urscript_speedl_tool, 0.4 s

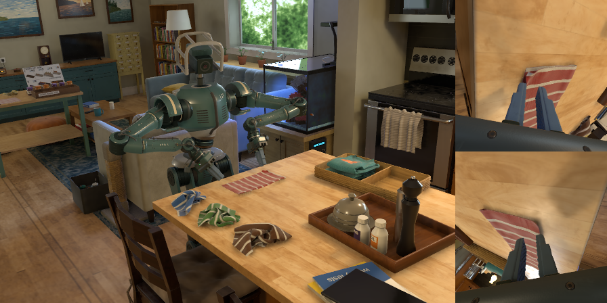R -73 799 1913, 68 72 -14, -48 58 66, 16. L 133 801 2067, 24 81 -54, 48 -58 -65, 16. Base. Camera 843, -2 33 94, 100 5 0

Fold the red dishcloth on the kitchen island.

speedl(in_tool([-0.003, 0.000, -0.007, -0.02, 0.01, 0.01]), a=5) # right
rq_move(218) # right
speedl(in_tool([-0.001, 0.000, -0.009, 0.03, 0.00, 0.00]), a=5) # left
rq_move(219) # left
set_base([0.000, 0.000, 0.000])
